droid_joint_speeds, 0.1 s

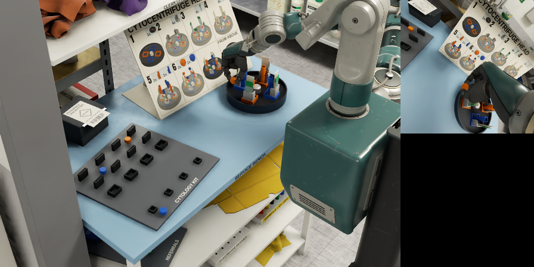R joints 100 71 -107 111 65 -52 46, 547 -272 145, -1 2 -100, 100 7 0, 6, tips 15 33 124, 15 62 125, 7 45 62, -10 42 56, -22 42 51. Torso joints 693. Base. Camera -343 834 1113, 52 -56 -64, -74 -68 0

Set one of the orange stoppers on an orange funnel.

[-0.10, 0.30, 0.09, -0.57, 1.02, 0.32, -1.67, 1.00, 0.000, 0.000, 0.000, 0.000, 0.000, 0.000, 0.000, 0.000, 0.000, 0.000, 0.000, 0.000, 0.000, 0.000, 0.000, 0.000, 0.000, 0.000, 0.00]
